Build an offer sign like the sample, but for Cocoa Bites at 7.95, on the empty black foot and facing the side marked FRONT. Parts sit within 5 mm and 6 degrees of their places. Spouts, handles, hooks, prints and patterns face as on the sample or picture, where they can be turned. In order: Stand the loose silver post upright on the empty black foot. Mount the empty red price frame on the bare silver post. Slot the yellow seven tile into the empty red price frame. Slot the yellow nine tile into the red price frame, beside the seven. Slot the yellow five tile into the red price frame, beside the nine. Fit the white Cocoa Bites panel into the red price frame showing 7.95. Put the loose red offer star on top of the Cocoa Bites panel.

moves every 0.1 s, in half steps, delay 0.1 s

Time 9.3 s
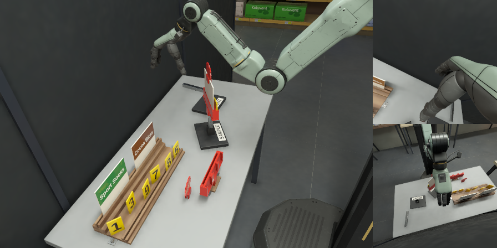C538 R477630506500600500415500552115t519487648i527625649m505626650r484626645e568625467

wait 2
Ri501500500m501500500r500488501
Ri502500500m502500500r500451492
Ri503500500m502500500r502430465
Rm502500500r503439438
Rr504471444
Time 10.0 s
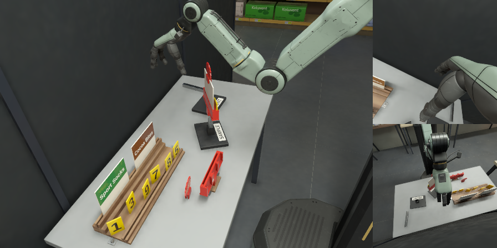C538 R477630506500600500415500552115t519487648i529625649m507626650r483577636e568625467

hold
hold
hold
R500494500r500500499
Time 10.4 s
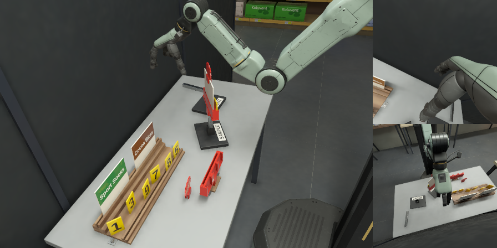C538 R477630506500600500415500552115t519487647i530625649m508626650r487548581e568625467

R500480500e500482500
R500468500e502466499
R500464500e502462499
R502476499e502472499
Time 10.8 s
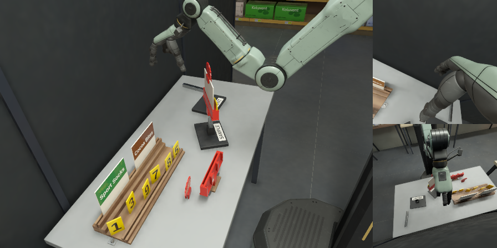C538 R477626506500600500415500552115t519487647i530625649m508626650r487548580e568621467

R500490500
hold
hold
hold
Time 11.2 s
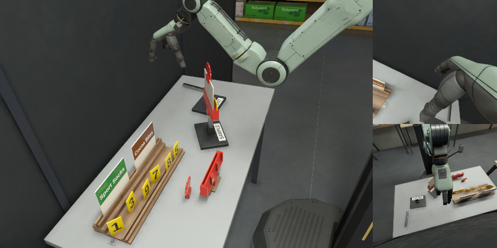C538 R477623506500600500415500552115t519487647i530625649m508626650r487548580e568617467

hold
B501500499
B505500492
B513500479
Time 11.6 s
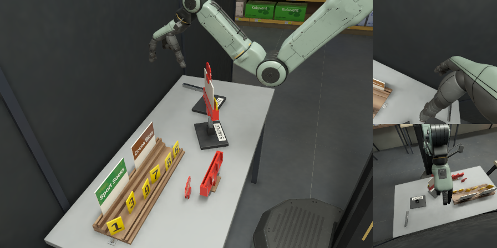C538 R477623506500600500415500552115t519487647i530625649m508626650r487548580e568617467

R500502504 B521499466
B528499456
B532499450
B535498445
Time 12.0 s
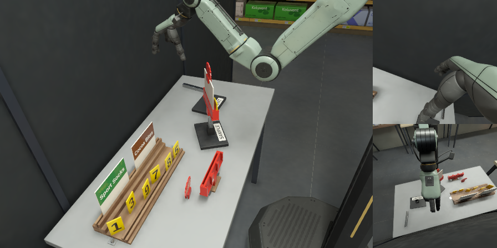C538 R478623526500600500420500560115t519487647i530625649m508626650r487548580e564617479

R501498502 B534498444
B532498449
B528499456
B522499466
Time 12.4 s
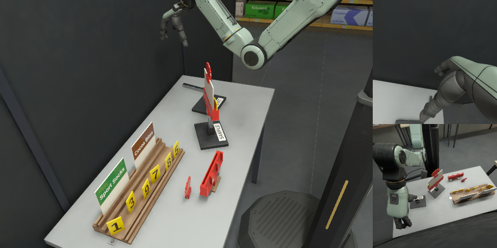C538 R483623562500600500431500573115t519487647i530625649m508626650r487548580e561617500

R500498496 B515499477
B506500490
R501498493
hold
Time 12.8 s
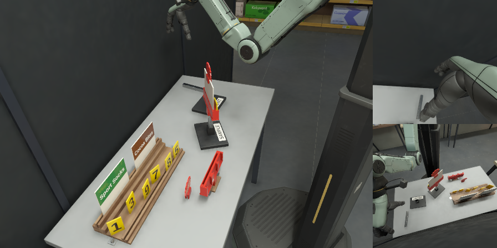C538 R488623577500600499437500578115t519487647i530625649m508626650r487548580e560617510

hold
hold
R497502504
hold
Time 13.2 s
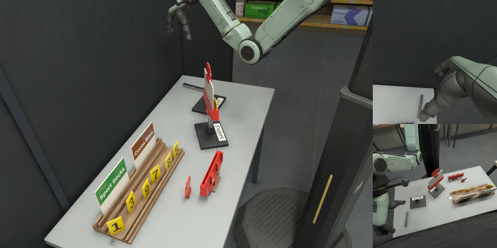C538 R488623576500600500437500578115t519487647i530625649m508626650r487548580e561617509

hold
hold
hold
R503516505500508500500t500501501i500496501m500499500
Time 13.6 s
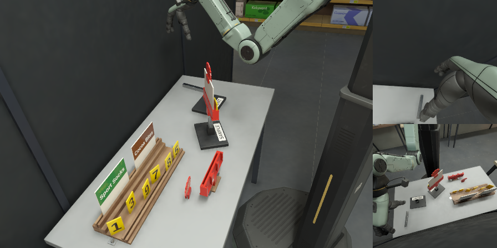C538 R488623576500600500437500578115t519487647i530625649m508626650r487548580e560617509

R507532510499516503500t500505501i500493501m500495500
R511546513500522504500t500508501i500490500m500492500
R512556516501528506500t500510501i500490500m500490500
R515566517501532506500t500510501i500490500m500489500
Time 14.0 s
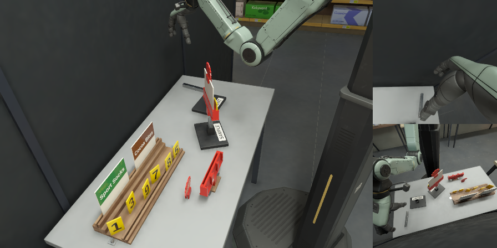C538 R489629578498600500446499584109t519491648i530617650m508621650r487548580e563619507

R514568520501534506500i500490500m500489500
R514568520501534506500t500505499i500489500m500489500
R516568519501534506500t500503498i500489500m500489500
R516566519501534506500t500506499i500489500m500489500
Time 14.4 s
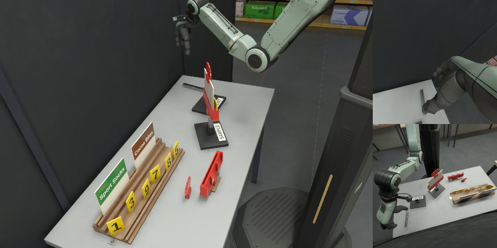C538 R492644583494600500469498595085t519502650i530604650m508607650r487548580e567623502

R515568517500532504500t500509500i500489500m500489500
R513568518500532504500t500510500i500489500m500489500
R514566520501534506500t500511500i500495500m500489500
R514566520501534506500t500510500i500495500m500495500
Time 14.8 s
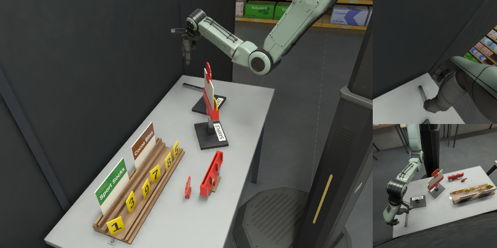C538 R495659587490599502495498600062t519510649i530590650m508594650r487548580e569625500

R516568519501534506500t500511500m500496500
R516568519501534506500t500500499i500499500m500499500
R513566518503534505500t500506499i500495499m500494499r500500499
R513566518501534506500t500501500i501500500m500499500r499500500
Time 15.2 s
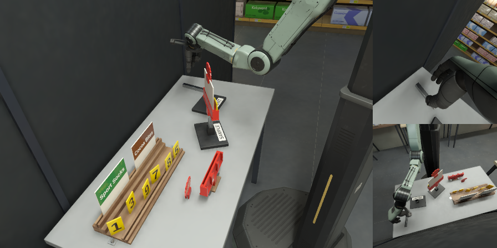C538 R498675591485599505521498598045t520522649i530586650m508587650r487548580e568624501

R515568517500532504500t500505500
R514568520500532504500t500501500i500501500m500501500
R512568516500530504500t501510499i499495499m500496499r500500498
R508560512502520504500t500501500i500501500m501500500r501500500
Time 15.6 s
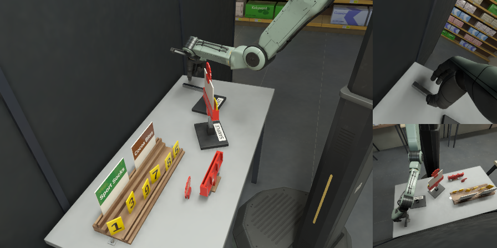C538 R501690596483598509545500589042t520524648i531585650m508585650r486548580e564621505

R504546505501510502500t500501500i500501500m501500500
R503524501i500503501m500503501
hold
hold
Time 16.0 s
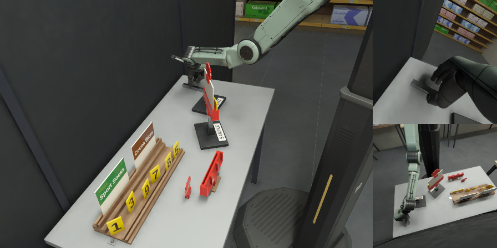C538 R502700598483598511554500584039t520527648i531585650m509585650r487548580e559617509

hold
R497512499t500501501i500497500m500498500
R497524499t500504501i500494500m500495500
R497526499i500494500m500494500
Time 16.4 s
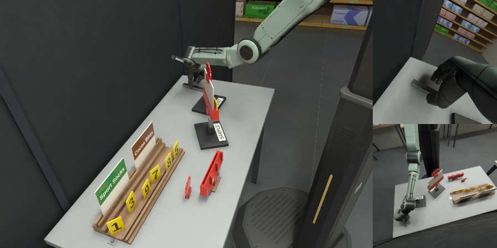C538 R502701598483598511554500584039t520527648i530585650m508586650r487548580e559616509

R498522501t500506500i500494500m500494500
R500514500t499506500i500494500m500494500
Rt499506500i500494500m500494500
Rt500505500i500493500m500495500
